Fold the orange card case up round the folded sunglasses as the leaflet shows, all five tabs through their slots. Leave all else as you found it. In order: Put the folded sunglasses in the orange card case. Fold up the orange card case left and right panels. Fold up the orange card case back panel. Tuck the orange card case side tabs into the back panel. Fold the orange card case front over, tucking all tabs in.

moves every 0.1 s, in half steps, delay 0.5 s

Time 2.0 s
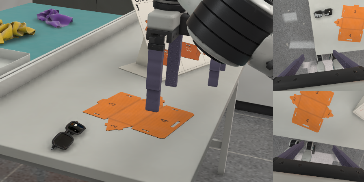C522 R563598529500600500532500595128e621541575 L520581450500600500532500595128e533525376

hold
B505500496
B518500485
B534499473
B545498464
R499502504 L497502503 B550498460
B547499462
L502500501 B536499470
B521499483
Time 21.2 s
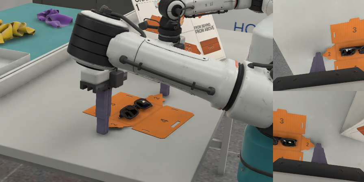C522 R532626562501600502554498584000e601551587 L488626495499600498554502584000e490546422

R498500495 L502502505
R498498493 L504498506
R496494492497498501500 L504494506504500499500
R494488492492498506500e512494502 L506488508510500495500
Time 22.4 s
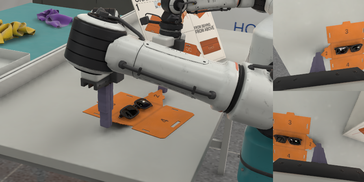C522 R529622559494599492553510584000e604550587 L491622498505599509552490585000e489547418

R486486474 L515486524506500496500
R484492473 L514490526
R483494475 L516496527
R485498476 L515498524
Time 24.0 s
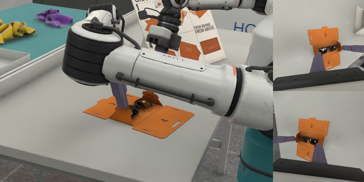C522 R520615544481593469549537579000e605552588 L500615513520593532549462579000e488550416

R534486565516522484500 L466486435478482507510
R507482558514540484500 L504482442480486508507
R475480542510554482500 L548480455484492509513
R451488525507560486500e440470479 L571490474489498507500
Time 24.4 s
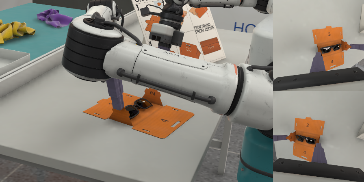C522 R524614550484596475550529581000e606551588 L497614507515596525550471581000e488548415

R440498515503562491500 L581500493490504503515
R433504508503564492500 L585508507492508504500
R433508504502564494500 L583510517494508504540
R432510495504562495500 L573516532495506502526e517484565
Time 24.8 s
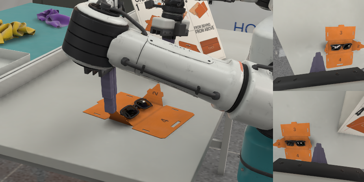C522 R528611563492599488570514570000e608548588 L495611494507599512543486589000e490542411

R430516488503562497500 L561522549496506501529
R426524476503564497500 L553526559496506501500
R426532463505562498500 L550526562497506501526
R432534459504558499500 L545526558497504501500
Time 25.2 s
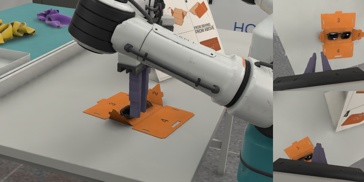C522 R514610566496600494596505529000e593544582 L512611493503600506546494589032e492536415

R439532462504550501500 L539522552497504501507
R457524472504536501500 L527516537
R474514482504520501500 L516508521502502501500
R488506492502508501500 L507502509
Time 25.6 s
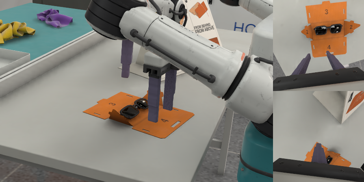C522 R498614563499600497598501481000e576544574 L526616504501600502550498587082e496535431

hold
R500500500499500502500
hold
hold
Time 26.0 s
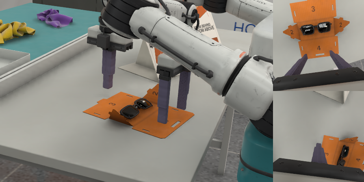C522 R487620556499600501586501450000e563548562 L534620513500600499552500585100e502538446

R501512498 L498514499
R503526499 L498526499
R504528499 L500528500
R505520498 L502524501
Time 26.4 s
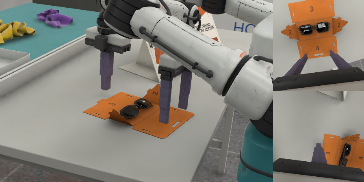C522 R486621555498600501585502448000e562548561 L534620514500600500552500585100e503539447

R506514496 L500518500
R506510496 L498510499
R508504494 L498510499
R513504494 L500512500
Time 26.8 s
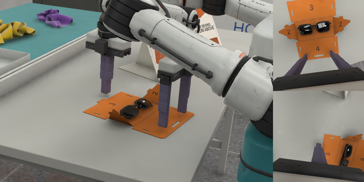C522 R487624555498600501585502448000e562549562 L534624514500600500552500585100e502540447

R510504495
R505502498499500497500
R505500498 L498512499500500500500
R505498498
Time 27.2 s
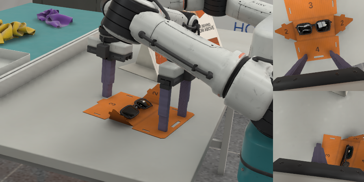C522 R488627554498600501585503448000e563550563 L534626514500600500552500585100e502542448

R506492496e498486495
R504486495e499486496
R506482496
R506480494
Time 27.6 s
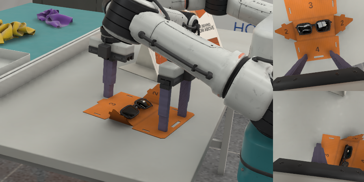C522 R489627554497600501585503448000e564550564 L534626514500600500553500585100e502542448

R509476493
R512474491498500495500
R514474490496500494500
R517474489496500492500
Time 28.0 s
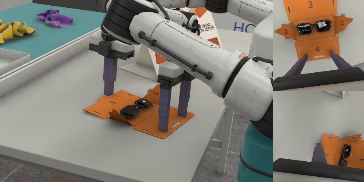C522 R489624554498600502585503448000e564548564 L534626514500600500553500585100e502542448

R519474488496500492500
R521478484494498492500
R525482483494498492500
R530488481494500492500
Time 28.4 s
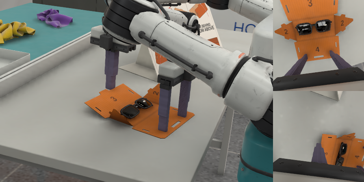C522 R490619553499600501585502447000e565545564 L534626514500600500553500585100e502542448

R538492475493500489500
R541494474495500490500
R540494476494500492500
R538498477494500492500
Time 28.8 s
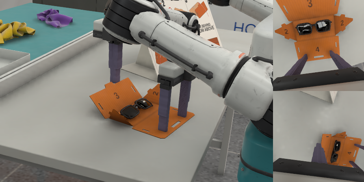C522 R494613551503600498585497448000e566543564 L534626514500600500553500585100e502542448

R537504479494500492500
R535508479494500492500
R530512481
R524514485
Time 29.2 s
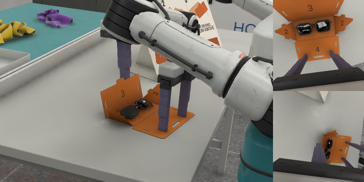C522 R502611545509599495585490448000e568541566 L534626514500600500553500585100e502542448

R513508492
Re501494498
hold
hold
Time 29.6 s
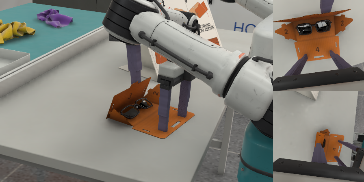C522 R509611541514599491584484448000e572541569 L534626514500600500553500585100e502542448

hold
hold
R499502502
R499504502
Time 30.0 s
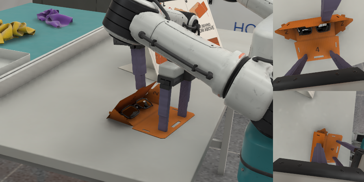C522 R512613539514599491584483448000e573541570 L534626514500600500553500585100e502542448

hold
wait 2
R487494508
R472488518501500503500
R456490527 L498510499500500500500
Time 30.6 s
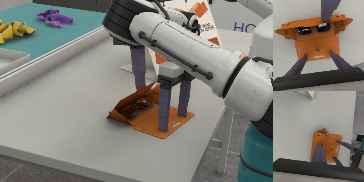C522 R512613539514599491584483448000e573540570 L534626514500600500553500585100e502542448

R443494535 L498508499
R430500541502500501500 L498506499
R431504545503500503510 L497498497502500501475e500488494
R462504554501500504507 L482472485511500500500
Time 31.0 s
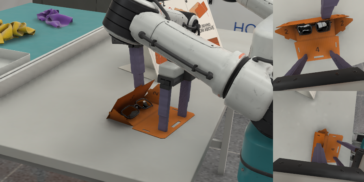C522 R510612540514599491584483448000e573541569 L534626514500600500553500585100e502542448

R497502563498500506513 L468442472522500497460
R517500559495502507500 L453440464529498497467
R527502554491502507512 L443454463530498498473
R532502554487502508500 L436468465530496498500
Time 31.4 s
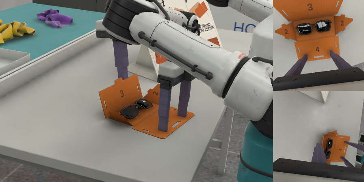C522 R498611548513599492584484448000e565543563 L534626514500600500553500585100e502542448

R535504551487502508536 L435476466530496498491
R540510537487504508500 L438484472532496499500
R547516523489506507526e566502547 L440490477532494501497
R550522503492506506500 L445498487530492500500
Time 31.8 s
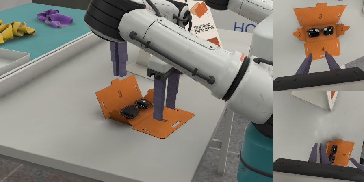C522 R498611561509599489584486448005e565546564 L526616508501598518552484584046e496536432

R550526486492506506523 L451504495530492500500
R545528482492506504500 L458510500527492501500
R540524482493504502506 L464510500523492502500e508524454
R528516487496504501500 L475506500516494502500
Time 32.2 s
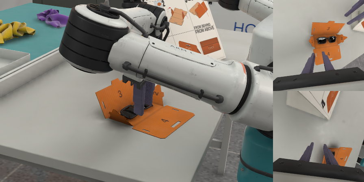C522 R505613570503598479584486448044e577548575 L513611501502592539550466580032e490541404

R517510493497502501500 L485504499511496500500
hold
hold
R500500500
